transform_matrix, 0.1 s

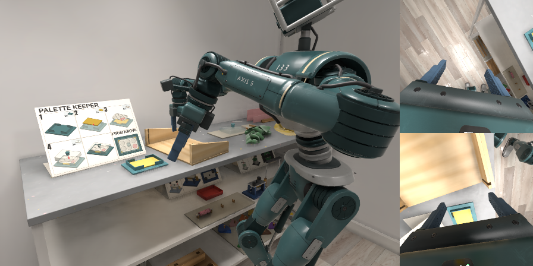R 439 -263 145, -1 -2 -100, -54 84 -1, 99. L 449 257 245, 41 -9 -91, -21 -98 0, 90. Base. Camera 446 839 447, -8 -96 -27, -100 9 0
right matrix: -0.841 -0.540 -0.010 0.439 -0.540 0.841 -0.017 -0.263 0.018 -0.008 -1.000 0.145; gripper: 0.099
left matrix: 0.886 -0.215 0.411 0.449 -0.195 -0.977 -0.091 0.257 0.421 0.001 -0.907 0.245; gripper: 0.090
base: 0.000 0.000 0.000

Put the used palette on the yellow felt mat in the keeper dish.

right matrix: -0.841 -0.540 -0.009 0.438 -0.540 0.841 -0.016 -0.263 0.016 -0.008 -1.000 0.145
left matrix: 0.886 -0.214 0.412 0.449 -0.195 -0.977 -0.090 0.257 0.421 0.000 -0.907 0.245
base: -0.009 -0.013 -0.029
